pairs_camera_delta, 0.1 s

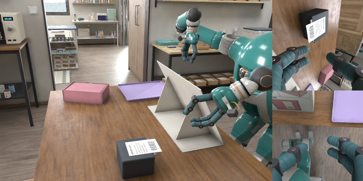R 296 -176 1207, -2 93 37, -37 -35 86, 34, tips 0 -26 145, 12 25 147, -12 25 147. L 181 85 703, -78 51 36, -62 -71 -35, 29, tips 0 24 146, 12 -22 147, -12 -23 147. Base. Camera 545, 2 -93 -38

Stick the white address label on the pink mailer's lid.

R: position x=+0 y=+0 z=+0 rotation rx=+0.0 ry=+0.1 rz=+0.1 grip=+1 thumb thumb_x=+0 thumb_y=+0 thumb_z=+0 index index_x=+0 index_y=+0 index_z=+0 middle middle_x=+0 middle_y=+0 middle_z=+0 | L: position x=-16 y=+35 z=+14 rotation rx=+0.0 ry=-0.1 rz=+0.0 grip=+1 thumb thumb_x=+0 thumb_y=+0 thumb_z=+0 index index_x=+0 index_y=+0 index_z=+0 middle middle_x=+0 middle_y=+0 middle_z=+0 | base forward=+0 left=+0 turn_left=+0.0
